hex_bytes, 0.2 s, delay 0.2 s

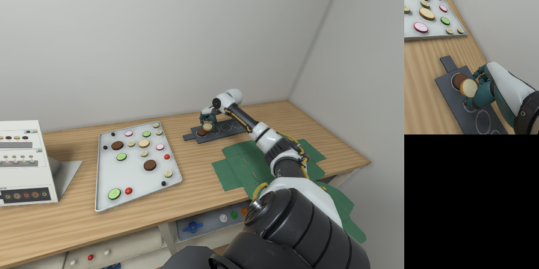R 44 522 648, 0 100 0, -78 0 62, 31, tips 15 15 124, 15 78 125, 6 45 64, -10 42 57, -22 41 51. Base. Head -46 40. Camera 586, 2 67 74, 100 -3 0

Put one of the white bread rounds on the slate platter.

7A57EA8BE800800800D5A800800800800800800800800800800800800800800800800800800800800
